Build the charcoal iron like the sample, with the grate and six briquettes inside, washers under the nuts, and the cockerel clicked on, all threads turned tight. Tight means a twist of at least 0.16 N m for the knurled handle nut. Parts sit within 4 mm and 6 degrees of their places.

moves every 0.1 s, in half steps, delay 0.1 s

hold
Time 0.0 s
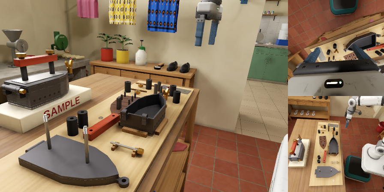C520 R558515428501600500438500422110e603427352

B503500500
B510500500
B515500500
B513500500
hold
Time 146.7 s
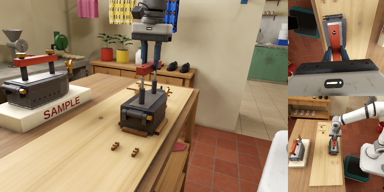C520 R510533401501600500408501539027e579431357

hold
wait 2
R500504500500498502500
R498510500
R500512500
R500512500
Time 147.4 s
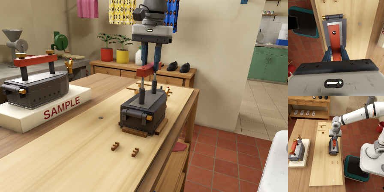C520 R510535401500600500408500538027e579431357

hold
hold
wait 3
R500512500
R500524500
R500532500
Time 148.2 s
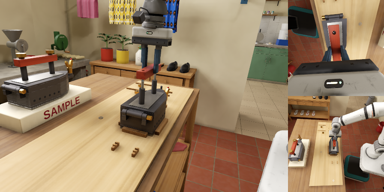C520 R510537401500600500408500538027e578431357

R500532500
R500526500
R500516500
R500506500
hold
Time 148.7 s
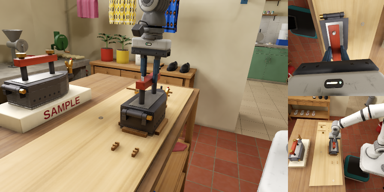C520 R510544401500600500408500538027e575433359

hold
hold
hold
R502500500500500500511
hold
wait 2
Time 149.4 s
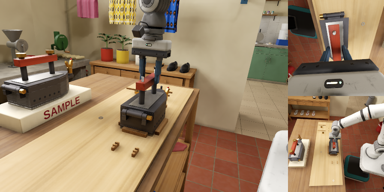C520 R510544401500600500408500538038e575433359

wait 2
R500486500
R498472500500500500496
R488454498500498500500
R476448500500494500500
R455464500500486500496
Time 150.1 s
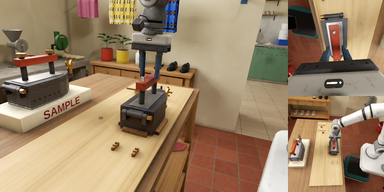C520 R509539401500600500407500538036e577432358

R439490500500482500496
R435512499500482498496
R441522500500484500500
R457522501500488500500
R469524501500492502500
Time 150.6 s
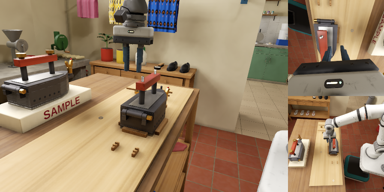C520 R495537401501600500403501524028e568436360

R469536501500492502500
R462554499500490500500
R447572499500486500500
R437584499500482500500
R439584502500482500500
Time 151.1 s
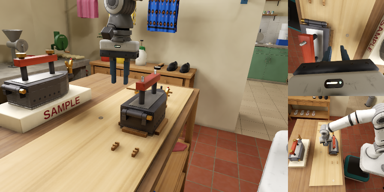C520 R485549401501600500401501515028e557443364

R443578500500484502500
R456564498500488502500
R470552499502492502500
R484536501
R492524501500498500500
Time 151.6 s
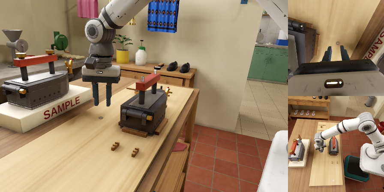C520 R472568401501600500400501502028e542457369

hold
hold
R502498500
hold
hold
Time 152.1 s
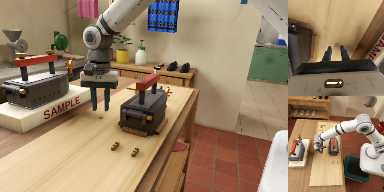C520 R471571401501600500400501501028e540459369

hold
hold
R500510500
R498522500
R498530500
R498532500
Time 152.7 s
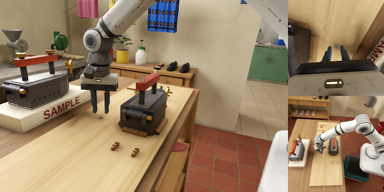C520 R471574401501600500400501501028e539460370

R500526500
R500516500
R500508500
hold
hold
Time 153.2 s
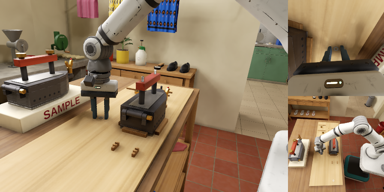C520 R471578401501600500400501501028e537463371

R500502500500500500484
hold
hold
hold
hold
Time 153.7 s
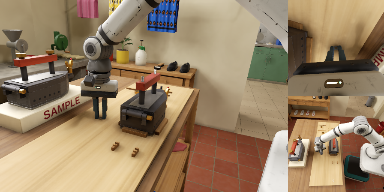C520 R470578402501600500400501501014e537463371

hold
R502490498
R505474497
R515448494
R530428489
R545416483
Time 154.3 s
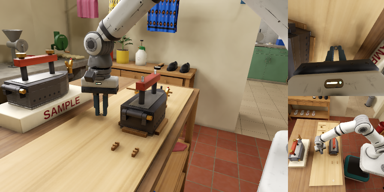C520 R472573401501600500400501501014e540459369

R554412479500498500500
R559410478
R561410478
R558414480
R556418479
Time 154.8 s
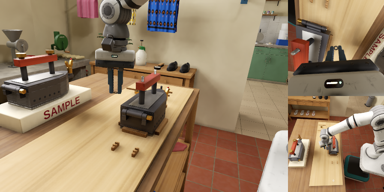C520 R485550396500600500400500500014e557442362

R554430481
R548446482
R539464484
R531478487
R530492489500498500500
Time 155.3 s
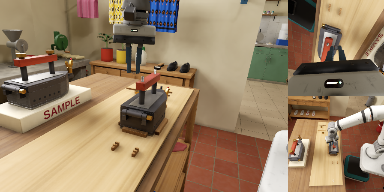C520 R498534391500600500400500500014e573433355

R532502489
R524510492
R511512496
R502510498
hold
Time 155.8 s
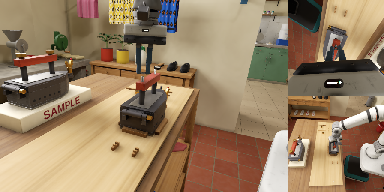C520 R505535389500600500400500499014e578431353

hold
hold
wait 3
R500502502
R499508504
R499512504
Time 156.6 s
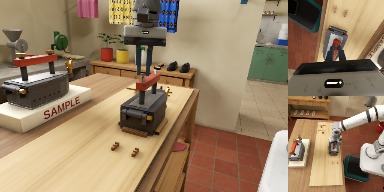C520 R505535389500600500400500499014e578431353

R500512502
hold
hold
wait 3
R500506500
R502512500
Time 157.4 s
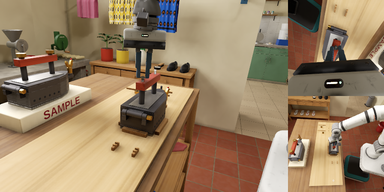C520 R505537389500600500400500499014e577431353

R502514500
R500510500
R500506500
hold
hold
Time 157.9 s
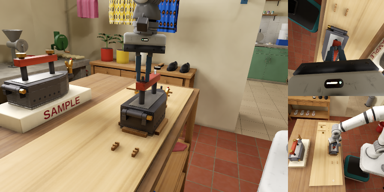C520 R505540389500600500400500499014e576432354

hold
hold
R500500500500500500510
hold
hold
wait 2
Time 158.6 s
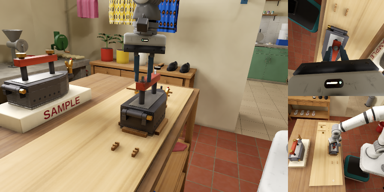C520 R505540389500600500400500499024e576432354

hold
R500486498
R499474496500500500504
R496462487500498500500
R492460478500496500500
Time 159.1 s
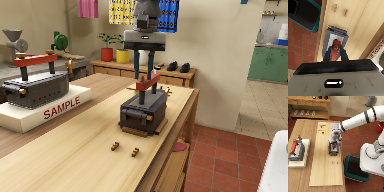C520 R505538389500600500400500499024e577431353

R490468474500496500500
R489484472500494500500
R483502458500492500500
R475516443500488500500
R468530424500484500500
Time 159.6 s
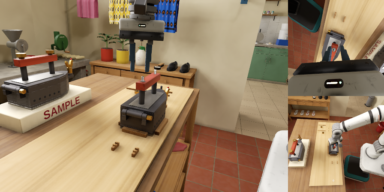C520 R502532382500600500400500495028e579430350

R462542412498482500500
R461548408498482500500
R463552410500482500500
R465552411500482500500
R463552410500482500500
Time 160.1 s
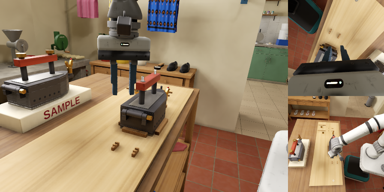C520 R492542360501600501402501479028e569433345

R461552410498482502500
R463554410498482502500
R463552410500482500500
R462552412500482500500
R466548417500482502500
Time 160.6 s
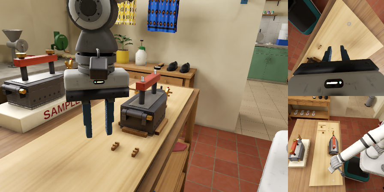C520 R482557336501600501407501463028e556440337

R470544426498484502500
R476540441498488500500
R481536458500492500500
R490528476
R496518489500498502500
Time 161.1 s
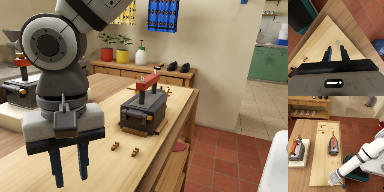C520 R475568319501600501412501452028e545448328

R498510498
hold
hold
hold
hold
hold
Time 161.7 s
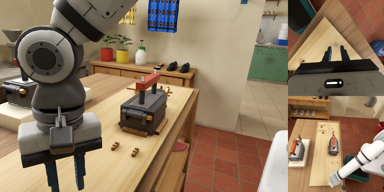C520 R474571317500600501413501451028e543450328

hold
R502510500
R502522500498500500500
R500530500
R500530500
R500524498
R500516498
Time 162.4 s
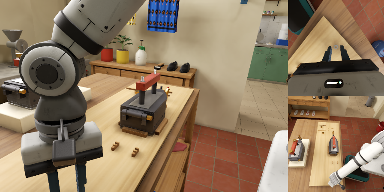C520 R475576317500600500413500451028e541452327

hold
hold
R500500500500498500484
hold
R500500500500500500500
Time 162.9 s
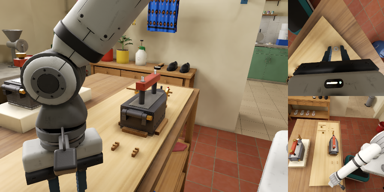C520 R475578317500600500413500451027e540453327

hold
hold
hold
R502488502
R503474507
R512458526
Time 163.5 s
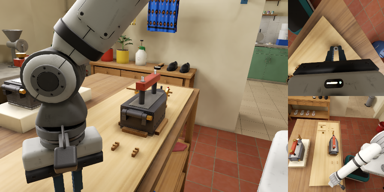C520 R475577317500600500413500451014e540453327

R520446548
R529442570
R535442581
R538444588
R538444588
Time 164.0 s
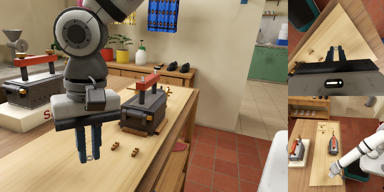C520 R481563333500600500413500451014e550444335

R536444587
R536444587
R538444588
R536444585
R534444585
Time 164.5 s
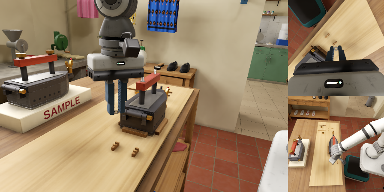C520 R491548356500600499413500451014e564435344

R534446583502498498500
R532452574
R528460564
R520468550500500500500
R516476539
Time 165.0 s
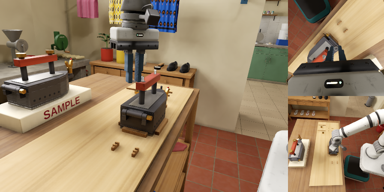C520 R499536375500600500413500450014e575431349

R513482533
R513486531
R513490533
R513492533
R516496537
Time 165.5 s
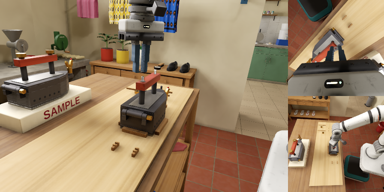C520 R503532384500600500413500450014e579430351

R520498546
R527502566
R532502583
R536502587
R535502581
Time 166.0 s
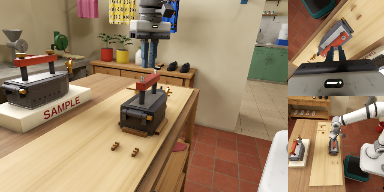C520 R509532400500600499413500450014e580431355

R529508566
R522512550
R513514531
R506514513
hold
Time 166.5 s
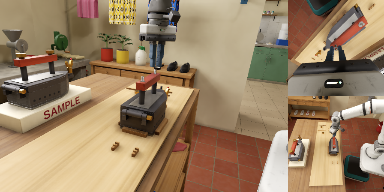C520 R515534414500600499413500450014e579432362

R500504500
hold
R500500500
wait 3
R500504500
R500510500
R500512500
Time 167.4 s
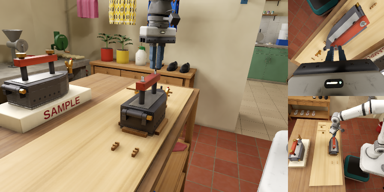C520 R515536414500600500413500450014e579432362

R500510500
hold
hold
hold
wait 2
R500506498
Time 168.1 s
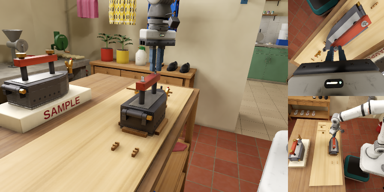C520 R515538414500600500413500450014e578433363

R500510498
R500512500
R500510500
hold
hold
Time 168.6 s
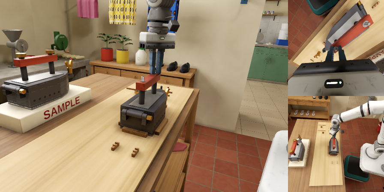C520 R515540414500600500413500450014e577433363

R500500500
hold
hold
R500500500500500500510
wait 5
R502488500
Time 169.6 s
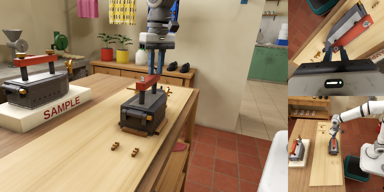C520 R515540414500600500413500450024e577433364

R499474504500498500516
R495466515500494500500
R493468527500490500500
R493478531500490500500
R491490531500490500500
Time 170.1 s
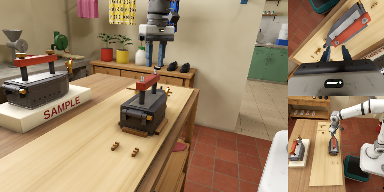C520 R514534418500600499416500446040e578433364

R491498531500488500500
R490506533500488500500
R490516537500488500500
R487530542502486500500
R482546560502480500500
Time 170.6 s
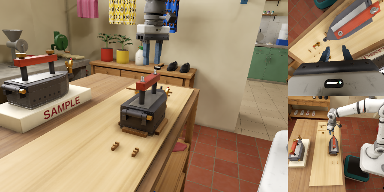C520 R512535427500600499422500437040e574436369

R479558576500474500500
R475564585500472500500
R475566587500470500500
R475566587502470500500
R475568587502470502500
